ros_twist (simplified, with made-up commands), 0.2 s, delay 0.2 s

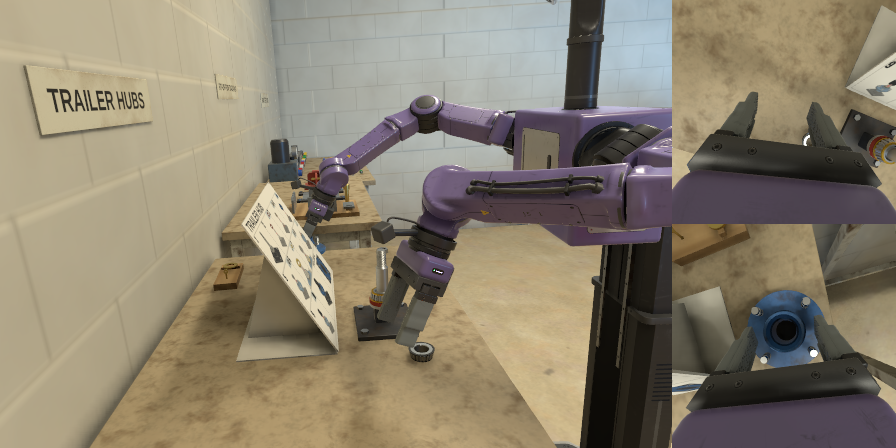R 685 -282 75, 47 0 -88, -1 -100 0, 80. L 468 362 124, 41 12 -91, 28 -96 0, 70. Base. Camera 511 990 461, 6 -96 -26, -100 -4 -7

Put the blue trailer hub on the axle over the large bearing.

right_twist: {linear: {x: 0.000, y: 0.000, z: 0.000}, angular: {x: 0.00, y: 0.00, z: 0.00}}
right_gripper: {position: 0.080}
left_twist: {linear: {x: 0.000, y: 0.000, z: 0.000}, angular: {x: 0.00, y: 0.00, z: 0.00}}
left_gripper: {position: 0.070}
cmd_vel: {linear: {x: 0.000, y: 0.000}, angular: {z: 0.00}}
